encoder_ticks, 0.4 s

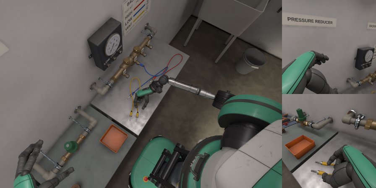R joints -1 36 -11 93 82 -58 -14, 400 -178 77, -26 59 -76, 92 38 -2, 13, tips 15 27 124, 15 66 125, 6 43 74, -10 40 66, -22 39 60. L joints 15 54 13 121 89 -59 26, 458 224 488, 21 -73 -65, -91 9 -40, 96, tips 15 12 123, 21 -106 124, 4 -106 125, -13 -107 122, -28 -104 102. Torso joints 407. Base. Camera 273 119 990, 17 -37 -91, -83 -55 7
2039,2453,1924,3105,2983,1385,1894,13,15,27,124,15,66,125,6,43,74,-10,40,66,-22,39,60,2213,2659,2201,3425,3063,1372,2344,96,15,12,123,21,-106,124,4,-106,125,-13,-107,122,-28,-104,102,407,0,0,2048

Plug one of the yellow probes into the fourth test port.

2084,2420,1879,3027,2988,1365,1794,13,15,27,124,15,66,125,6,43,74,-10,40,66,-21,39,59,2213,2659,2201,3425,3063,1372,2344,96,15,12,123,21,-106,124,4,-106,125,-13,-107,122,-28,-104,102,407,0,0,2048
